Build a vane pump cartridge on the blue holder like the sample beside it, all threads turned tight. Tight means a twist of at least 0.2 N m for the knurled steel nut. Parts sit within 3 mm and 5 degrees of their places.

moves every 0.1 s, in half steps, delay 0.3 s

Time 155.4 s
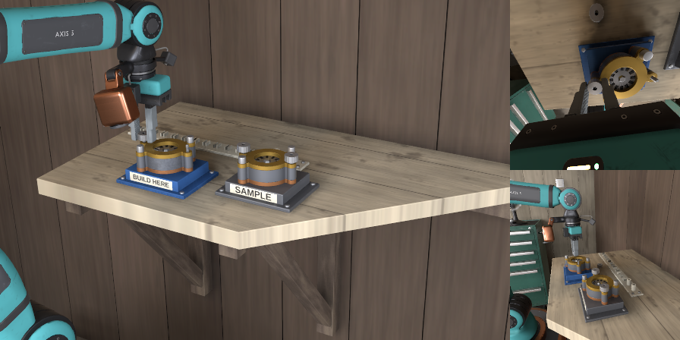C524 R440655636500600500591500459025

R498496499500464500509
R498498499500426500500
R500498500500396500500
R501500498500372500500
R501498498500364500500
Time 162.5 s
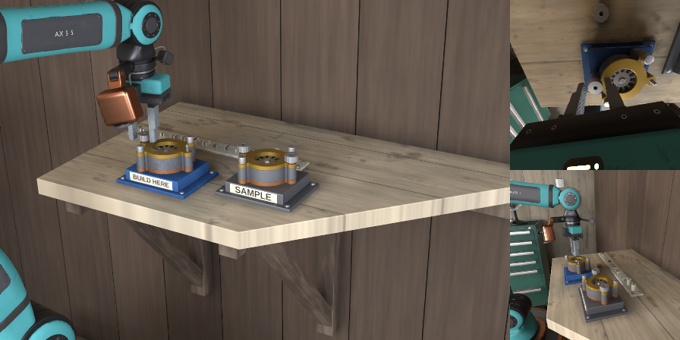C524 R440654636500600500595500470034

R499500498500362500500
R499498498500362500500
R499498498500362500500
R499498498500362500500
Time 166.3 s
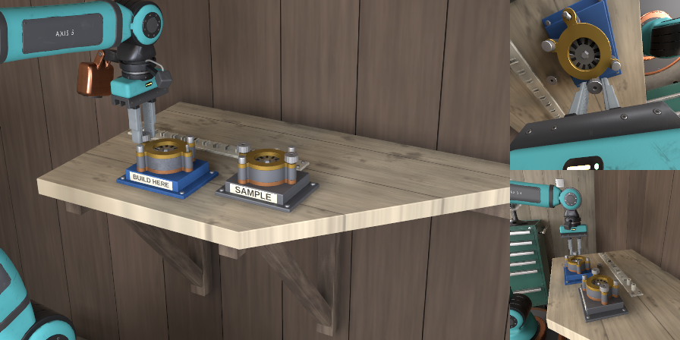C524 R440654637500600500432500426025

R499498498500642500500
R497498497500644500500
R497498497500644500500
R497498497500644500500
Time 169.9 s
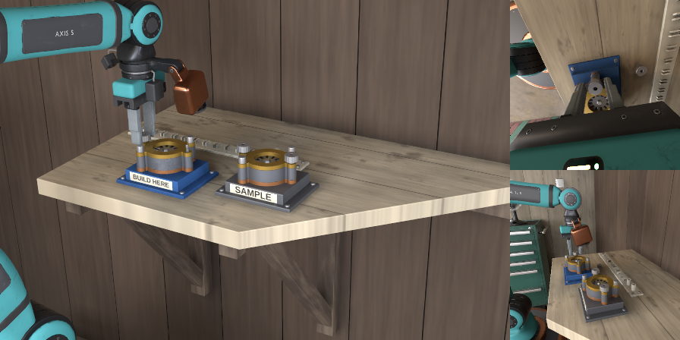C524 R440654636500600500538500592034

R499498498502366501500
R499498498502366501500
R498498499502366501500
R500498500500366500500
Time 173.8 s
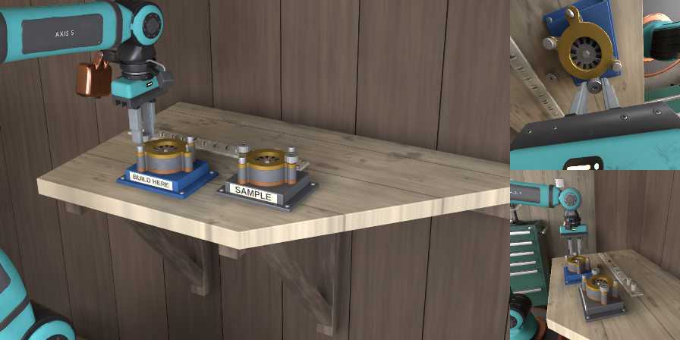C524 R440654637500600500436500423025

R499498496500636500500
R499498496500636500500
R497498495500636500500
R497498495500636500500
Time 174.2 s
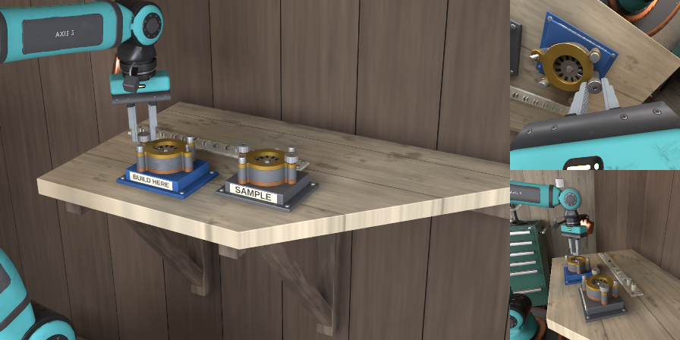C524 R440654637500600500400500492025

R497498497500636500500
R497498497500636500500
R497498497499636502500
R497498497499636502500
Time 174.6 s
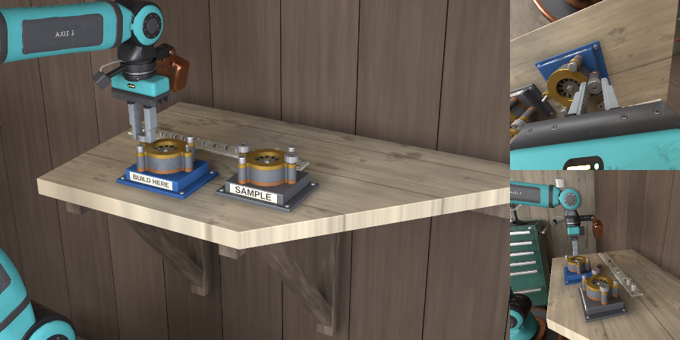C524 R440655637500600500425500566025

R497496497499636502500
R497496497500636500500
R496496499500636500500
R496496499500630500500
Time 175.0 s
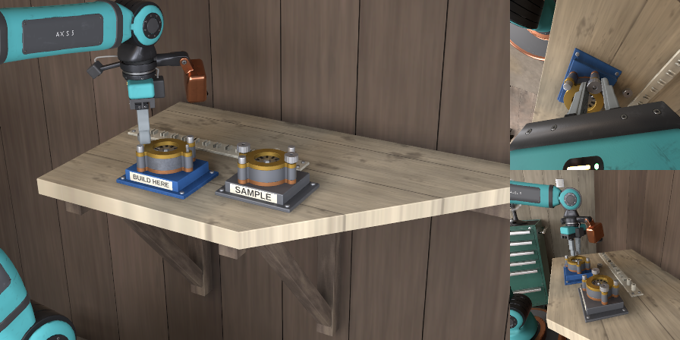C524 R440655636500600500494500600025

R496496499500620500500
R496496499500604500500
R496496499500588500500
R496496499500572500500
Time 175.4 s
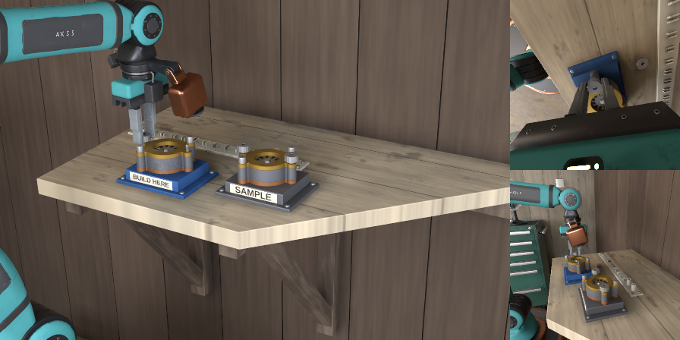C524 R440655636500600500566500575025

R499496498500558500500
R499496498500542500500
hold
hold
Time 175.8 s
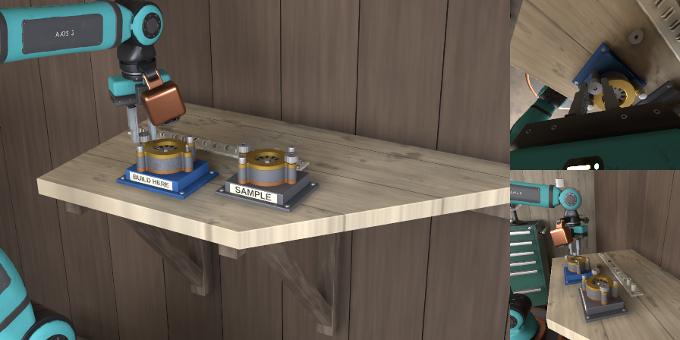C524 R440655636500600500594500534024

hold
hold
R497496497502502501514
R499494498502498501500
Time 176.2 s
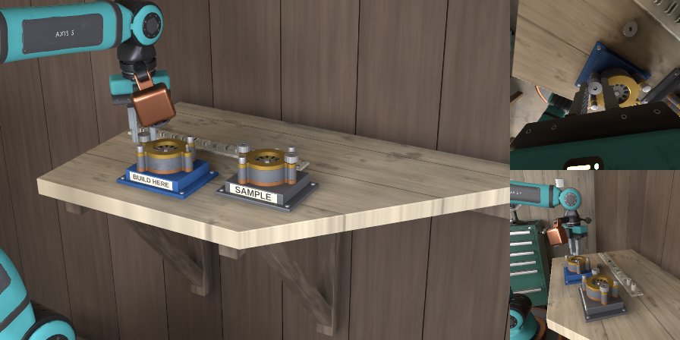C524 R440655636500600500598500521024

R498476499502482501500
R501456502499460502500
R508438508500436500500
R514436516500418500506
R522452527500408500500
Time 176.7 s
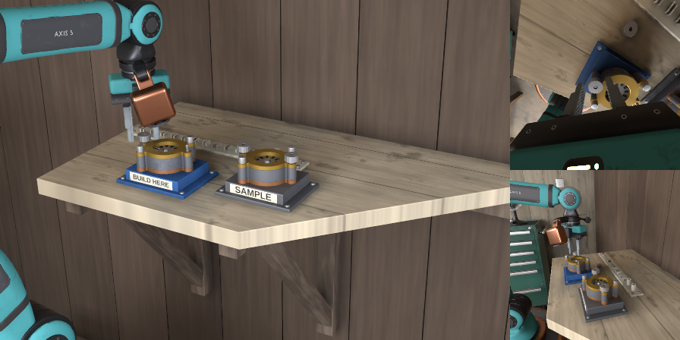C524 R440654636500600500597500523038

R527476536500404500500
R533500540500402500500
R533518540500402500500
R529528537500402500500
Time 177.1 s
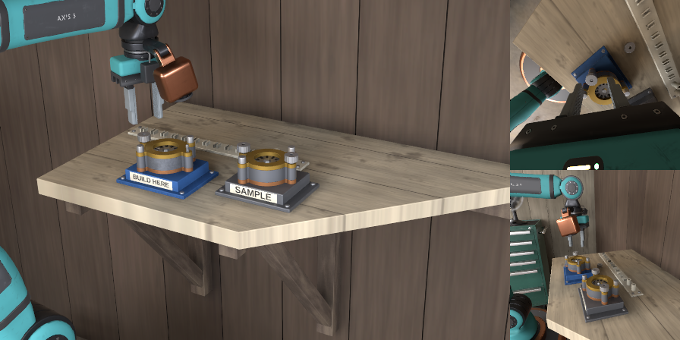C524 R442644639500600500579500561044

R526534534500404500500
R525536531502404501500
R525538530502404501500
R525540530502402501500
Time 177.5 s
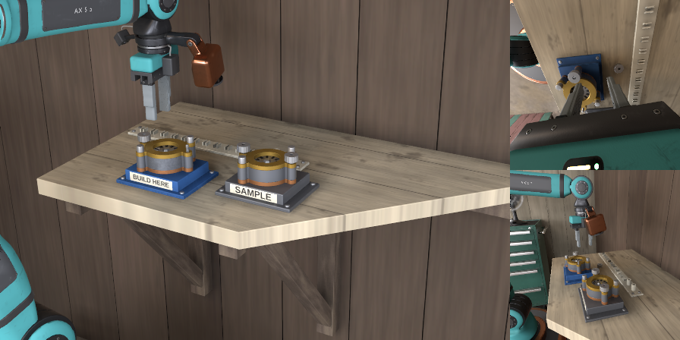C524 R447646646499600499533501594044

R525544531501402498500
R525550531501402498500
R523556531502404499500
R520560524502412501500
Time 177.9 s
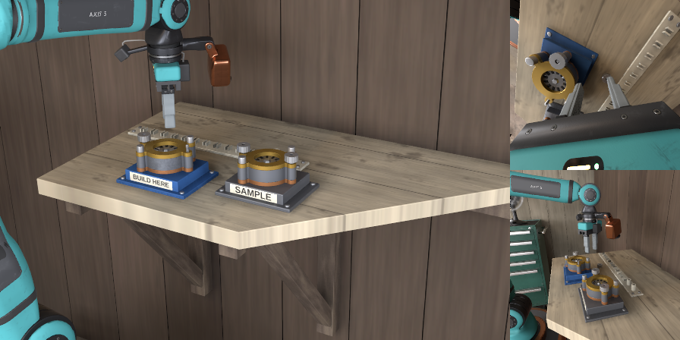C524 R452652651499600499477500597044

R516560519502426501500
R510544511500452500500
hold
hold
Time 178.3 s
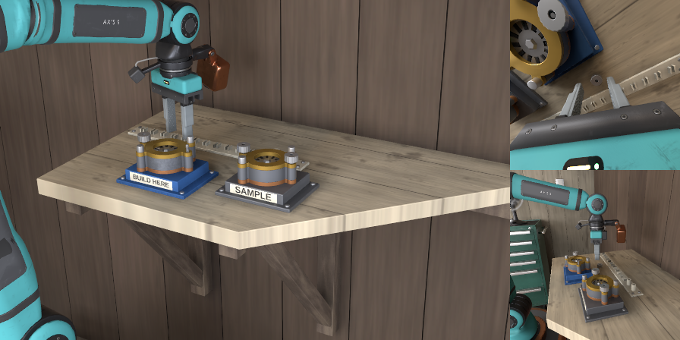C524 R456661657500600500429500570044

hold
R499498498
hold
R499504498
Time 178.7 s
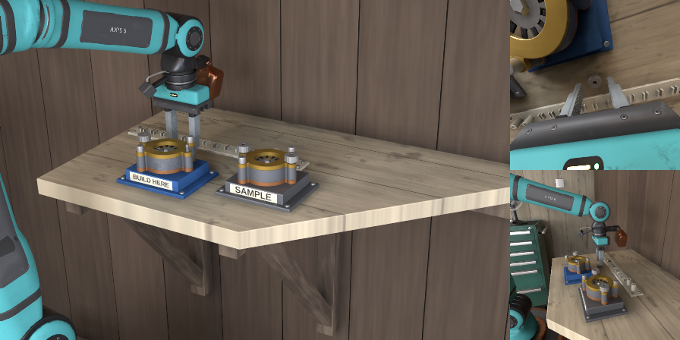C524 R457667658500600499416500554044

R499514498
R500522500
R500524500
R500518500
R499512498
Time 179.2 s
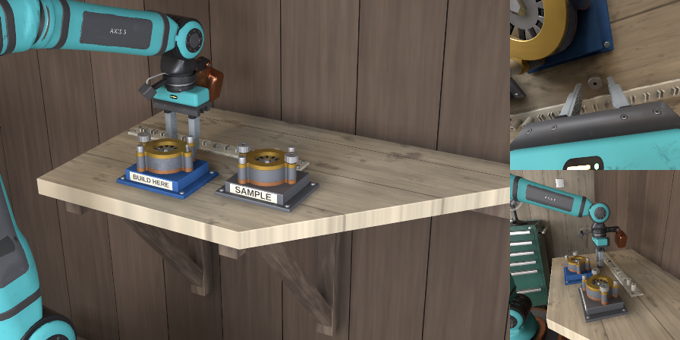C524 R457669658500600499416500554044

R499506498
hold
hold
hold
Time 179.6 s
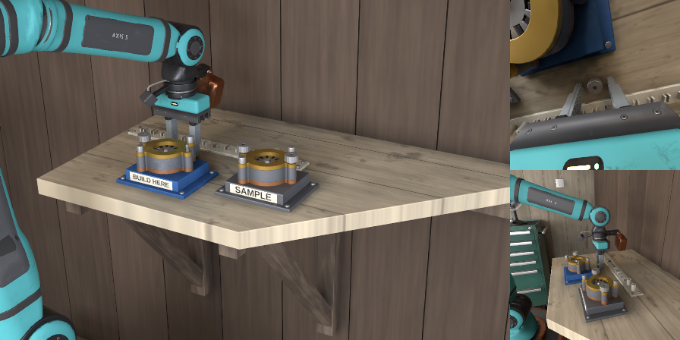C524 R457672658500600499416500554044

R499498498500500500468
hold
hold
hold
R498494499500496500500
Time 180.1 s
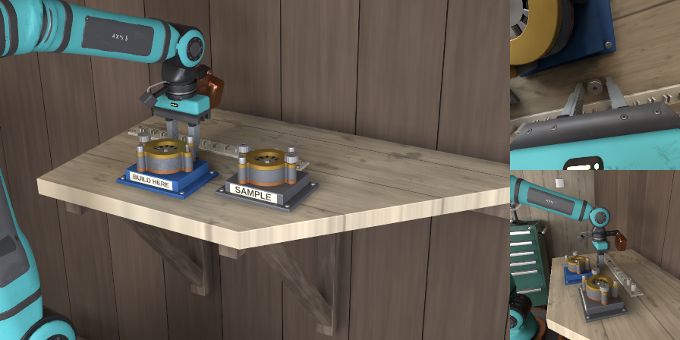C524 R457672658500600499416500554029

R499476498500480500500
R499454496500462500500
R501432488500436500500
R503422482500418500500
R503424474500408500500
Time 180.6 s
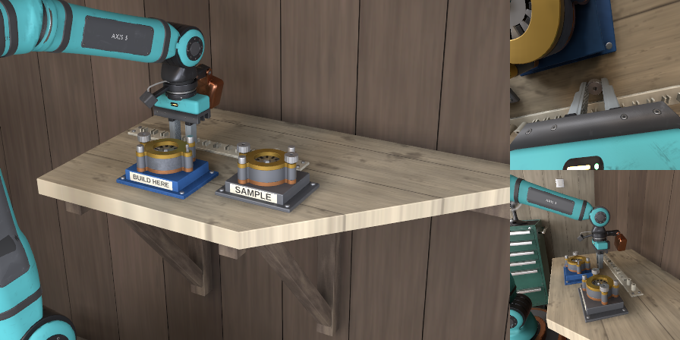C524 R457672658500600499414500551025

R505432466500404500500
R505442460500402500500
R506450454500402500500
R505458450500402500500
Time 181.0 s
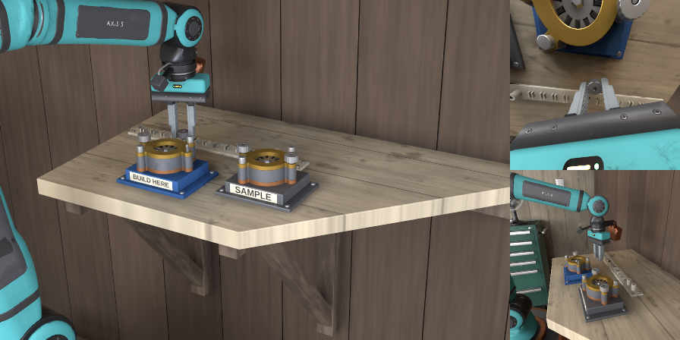C524 R458660656501600500401501511025

R506464446499402502500
R507470442498400499500
R508476440498400499500
R508480434498402499500
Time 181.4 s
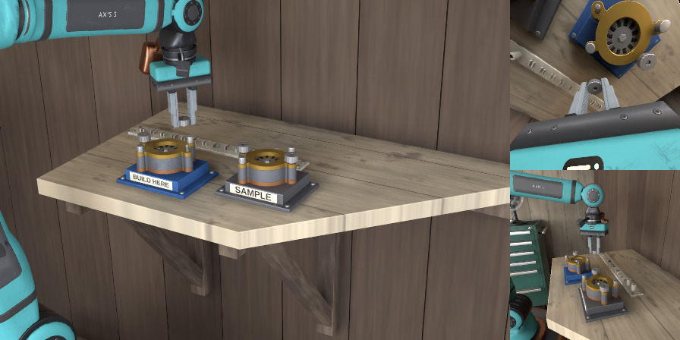C524 R459651648501600500410501456025

R508484432500402500500
R510490426500402500500
R510500424498406499500
R508516434498420499500
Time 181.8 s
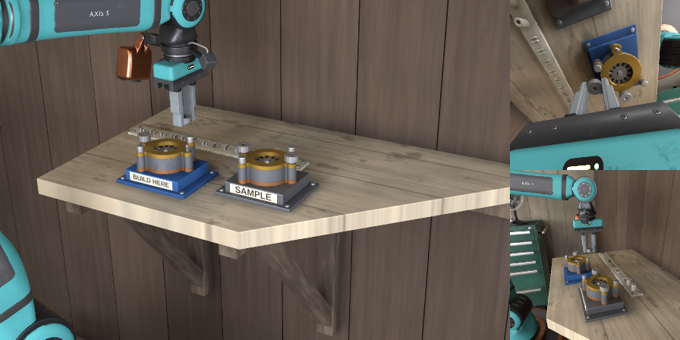C524 R460647639500600500450501414025

R507526452498440499500
R503524472498464499500
R501514488
hold
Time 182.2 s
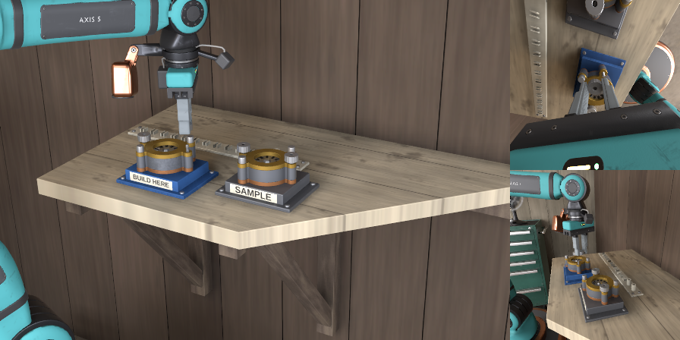C524 R461647627500600501502501400025

hold
hold
hold
R499500498
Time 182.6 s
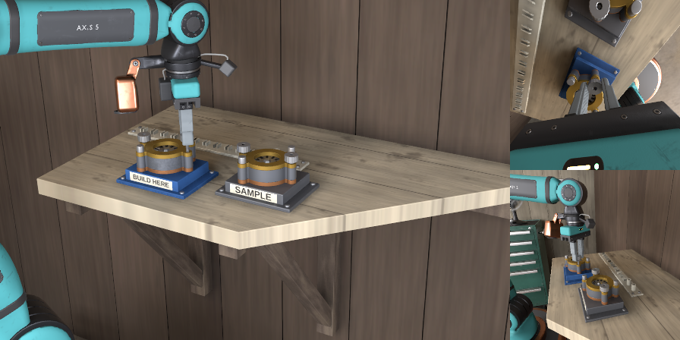C524 R462650623500600500518500402025

R499504498
R499508498
R498512499
R498512499
R498512499
R501512498
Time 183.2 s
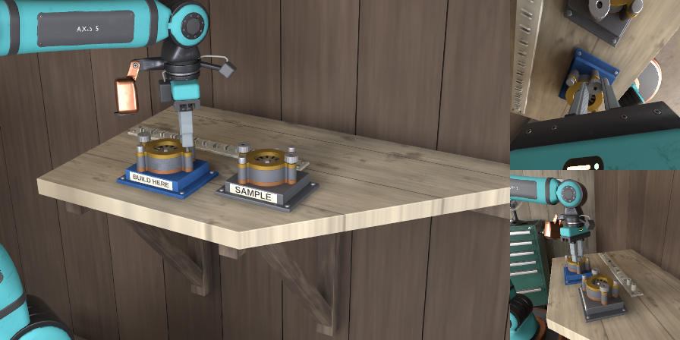C524 R462651623500600500518500402025

hold
R499504498
hold
hold
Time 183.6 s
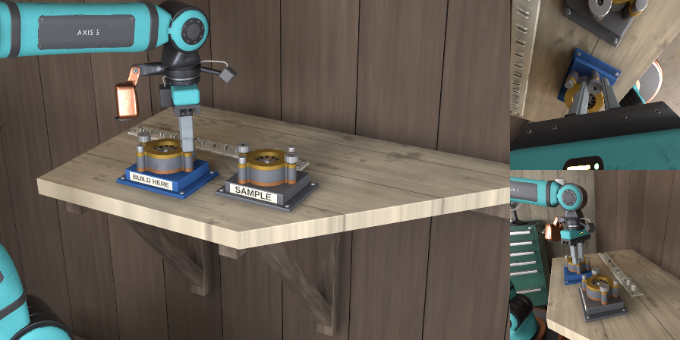C524 R462654623500600500518500402025

R498500499500514500500
R498500499500544500500
R498500499500572500500
R499502498500590500500
R499500498500596500500
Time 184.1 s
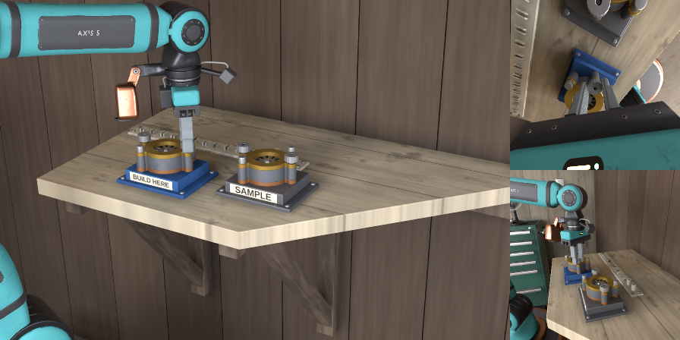C524 R462654623500600500514500401025

R499500498500598500500
R499502498500600500500
R499500498500600500500
R499500498500598500500
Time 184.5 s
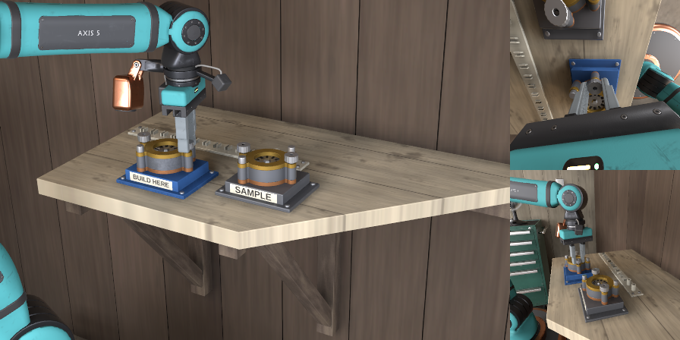C524 R462654623500600500465500406025

R499502498500598500500
R499500498500598500500
R499500498500598500500
R499500498500598500500
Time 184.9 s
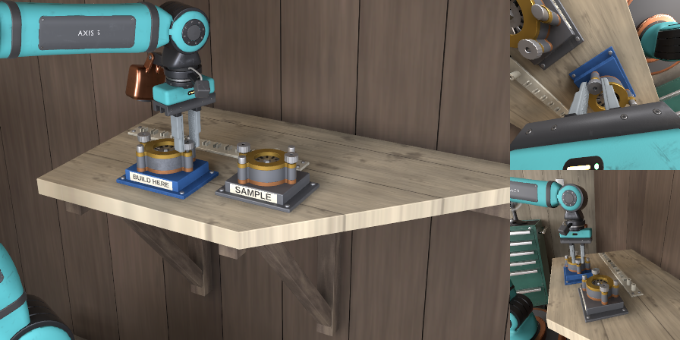C524 R462654623500600500420500441025

R499502498500598500500
R499502498500600500500
R499500498500600500500
R497500497500600500500
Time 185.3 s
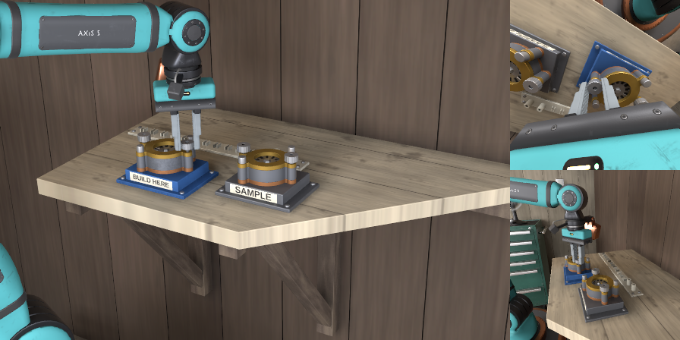C524 R462654624500600500400500493025

R497500497500598500500
R497500497500598500500
R497500497500598500500
R497502497500598500500
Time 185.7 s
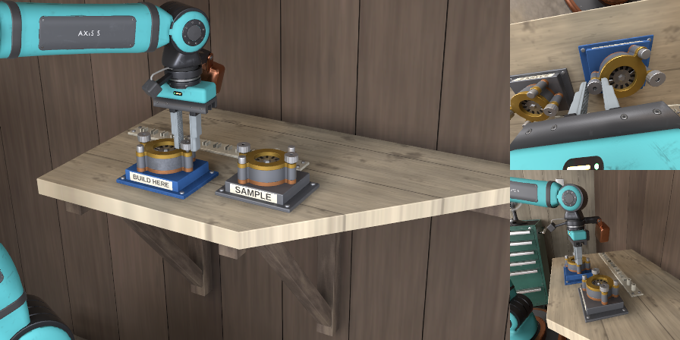C524 R462654624500600500413500549025

R497500497500598500500
R497500497500598500500
R497500497499598502500
R497502497499598502500
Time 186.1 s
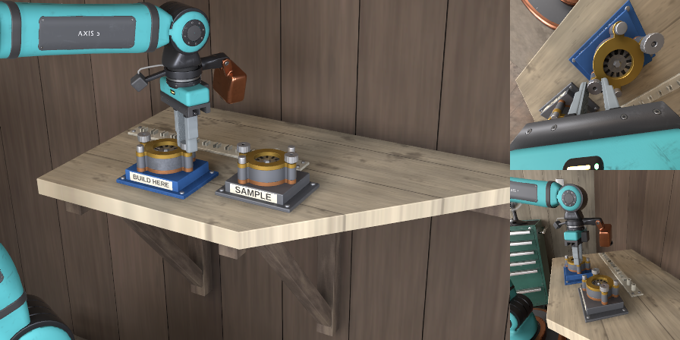C524 R462654623500600500453500588025

R496500499499598502500
R496500499500600500500
R496502499500600500500
R496500499499598502500
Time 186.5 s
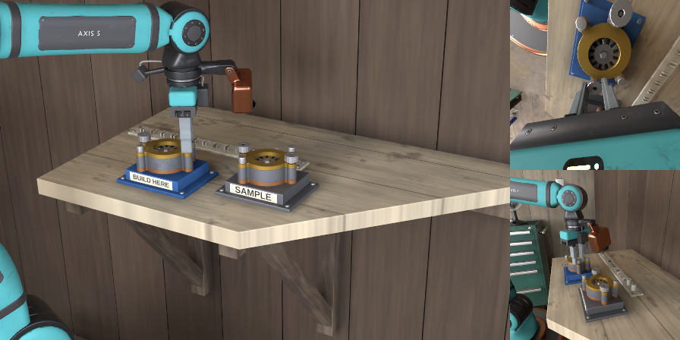C524 R462654623500600500508500600025

R496502499499598502500
R496500499499598502500
R496500499500598500500
R496502499500598500500
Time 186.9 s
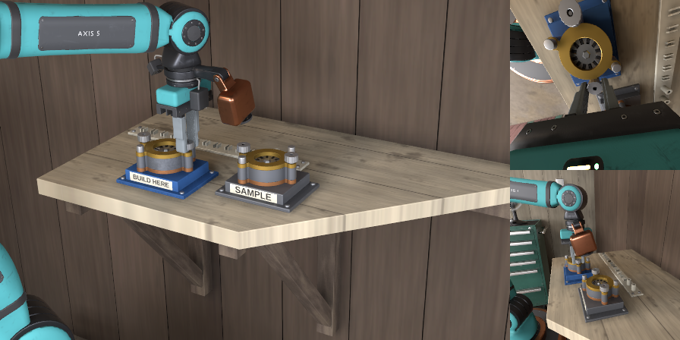C524 R462654623500600500561500579025

R496502499500598500500
R498500499499598502500
R498500499500598500500
R498500499502598501500
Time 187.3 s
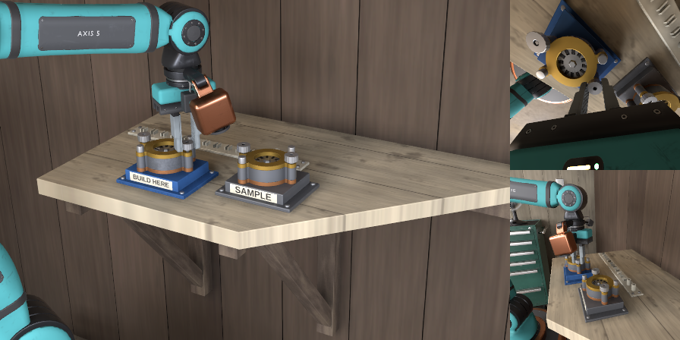C524 R462654623500600500594500534025

R498500499502600501500
R498500499502600501500
R498502499500590500500
R498502499500560500500
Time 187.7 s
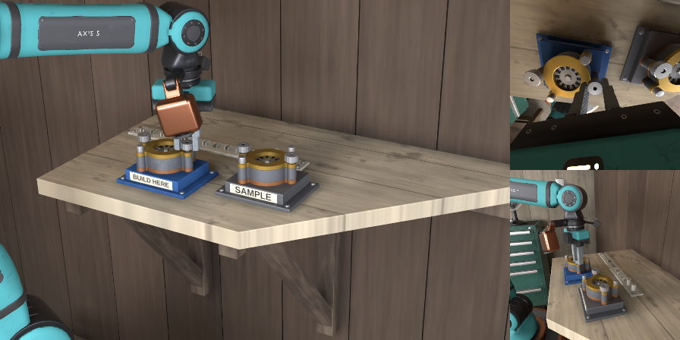C524 R462654623500600500598500478025

hold
hold
hold
hold
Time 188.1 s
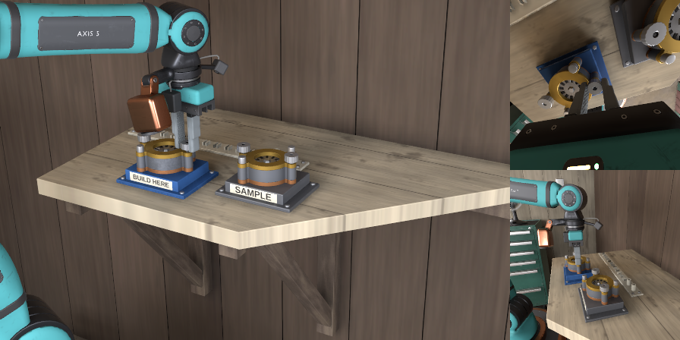C524 R462654623500600500577500436025

R498498499
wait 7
R498500499500484500510
R498500499500464500500
R498502499500426500500
R499500498500394500500
R499498498500372500500
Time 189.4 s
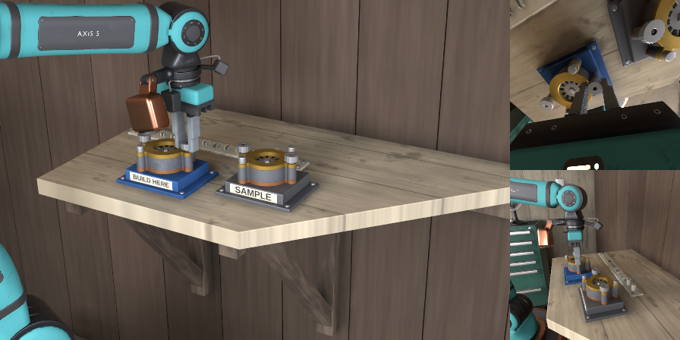C524 R462654623500600500577500436026

R499498498500364500500
R499498498500362500500
R499498498500362500500
R499498498500362500500
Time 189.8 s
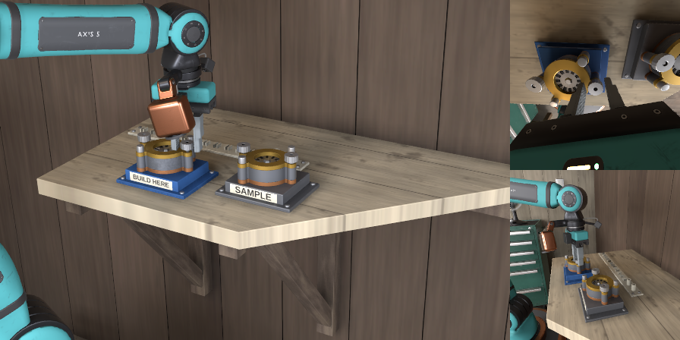C524 R462655623500600500599500483035

R501498498500362500500
R501498498500362500500
R500498500500362500500
R498498499502362501500
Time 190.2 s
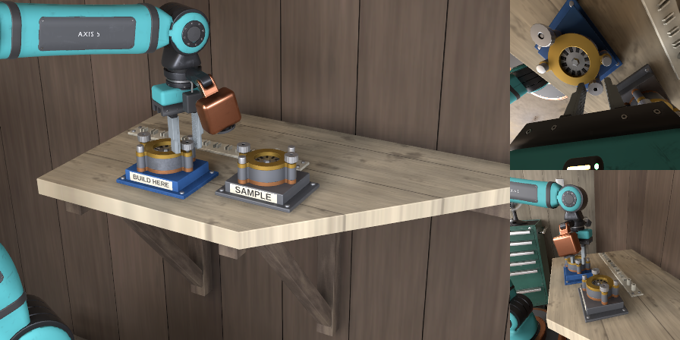C524 R462654623500600500580500560035

R499498498502362501500
R499498498502362501500
R499498498500362500500
R499498498500362500500
